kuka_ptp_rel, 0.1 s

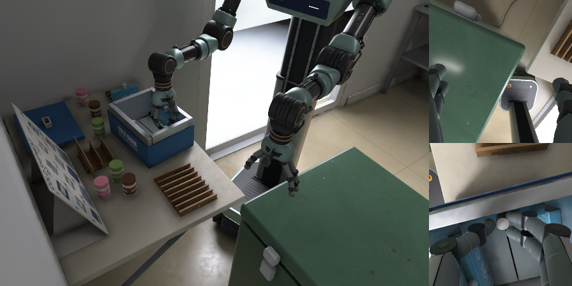R joints 25 3 71 10 -91 23, 575 -230 983, 9 13 -99, 92 -39 3, 12, tips 0 -14 146, 12 15 147, -12 14 146. L joints 50 0 47 0 -98 90, 657 238 1086, 0 0 -100, 0 -100 0, 126, tips 0 75 145, 12 -74 147, -12 -74 147. Torso joints 942. Base. Camera 1335 468 1806, -64 -40 -66, -58 81 7

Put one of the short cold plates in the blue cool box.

R: PTP_REL {A1 -0.57, A2 1.64, A3 2.65, A4 0.60, A5 -2.44, A6 -1.16}
R: GRIP(24.9)
R: SET_index({index_x 0.0, index_y 0.1, index_z -1.0})
R: SET_middle({middle_x 0.0, middle_y -1.0, middle_z 0.0})
L: PTP_REL {A1 -0.02, A2 -0.04, A3 0.07, A4 -0.05, A5 -0.04, A6 0.03}
